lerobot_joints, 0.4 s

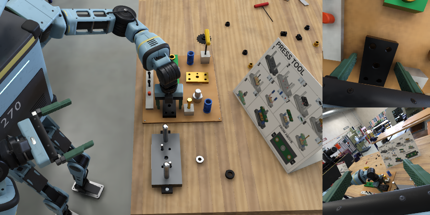R joints 61 31 -16 137 -114 68 37, 410 -86 454, 56 83 -9, 77 -55 -33, 110. L joints 70 51 -71 90 70 -84 -32, 485 334 15, 1 0 -100, 93 36 1, 80. Torso joints 502. Base. Camera 771 -382 1102, -24 52 -82, 93 38 -3
{"right_j1.pos": 61.4, "right_j2.pos": 30.8, "right_j3.pos": -15.5, "right_j4.pos": 136.6, "right_j5.pos": -114.3, "right_j6.pos": 68.3, "right_j7.pos": 36.6, "right_grip.pos": 100, "left_j1.pos": 70.1, "left_j2.pos": 51.0, "left_j3.pos": -70.7, "left_j4.pos": 90.2, "left_j5.pos": 70.2, "left_j6.pos": -83.9, "left_j7.pos": -32.1, "left_grip.pos": 73, "t1.pos": 501.9, "forward.pos": 0.0, "left.pos": 0.0, "turn_left.pos": 0.0}

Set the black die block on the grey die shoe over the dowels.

{"right_j1.pos": 61.4, "right_j2.pos": 30.8, "right_j3.pos": -15.5, "right_j4.pos": 136.6, "right_j5.pos": -114.3, "right_j6.pos": 68.3, "right_j7.pos": 36.6, "right_grip.pos": 100, "left_j1.pos": 70.1, "left_j2.pos": 51.0, "left_j3.pos": -70.7, "left_j4.pos": 90.2, "left_j5.pos": 70.1, "left_j6.pos": -83.9, "left_j7.pos": -32.1, "left_grip.pos": 34, "t1.pos": 501.9, "forward.pos": -0.1, "left.pos": 0.2, "turn_left.pos": 0.0}
